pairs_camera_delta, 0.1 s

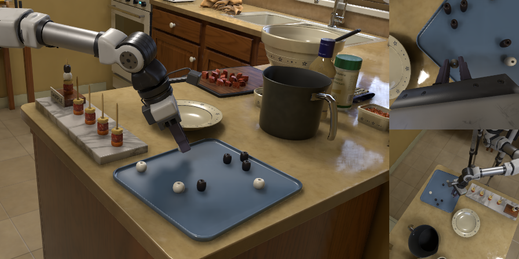R -24 30 958, 40 81 43, 13 41 -90, 21. Camera 466, 7 -91 -41

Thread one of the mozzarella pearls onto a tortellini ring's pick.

position x=-16 y=-36 z=-14 rotation rx=+0.2 ry=-4.4 rz=-1.8 grip=-2
